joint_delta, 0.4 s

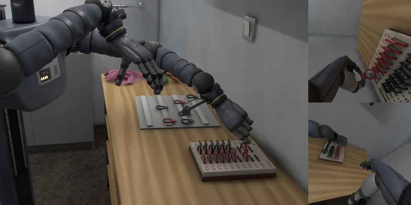R joints 107 40 -76 116 -104 97 -107, 495 -119 314, 0 0 -100, 100 0 0, 96, tips 15 -12 123, 21 106 124, 4 106 125, -13 107 122, -28 104 102. L joints 81 18 -87 60 54 -34 -23, 787 70 110, 63 28 -72, -42 91 -2, 9, tips 15 -29 124, 15 -63 125, 7 -44 67, -10 -42 60, -22 -41 54. Torso joints 638. Base. Camera 803 -914 627, -29 87 -39, 95 32 3

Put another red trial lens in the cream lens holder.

L477498499493459518524491t500496499i501504499m500500500r500500500l500500501 B500500500
